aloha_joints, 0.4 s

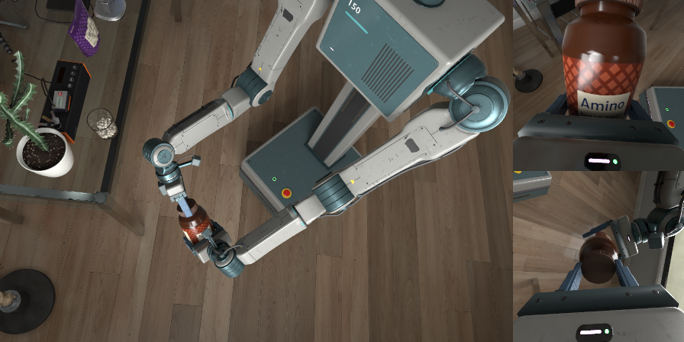R joints 25 -3 72 37 -90 -156, 642 -78 828, 8 64 -76, 32 71 63, 59. L joints 34 -8 37 -140 71 -104, 653 -6 718, 1 -70 -71, -100 5 -7, 91. Torso joints 828. Camera 742 177 1987, -28 -17 -94, -76 64 11
[0.598, -0.140, 0.640, -2.437, 1.242, -1.811, 0.82, 0.439, -0.054, 1.255, 0.644, -1.569, -2.727, 0.54, 0.828]

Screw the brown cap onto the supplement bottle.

[0.597, -0.140, 0.642, -2.438, 1.244, -1.809, 0.73, 0.437, -0.057, 1.250, 0.639, -1.561, -2.301, 0.45, 0.828]
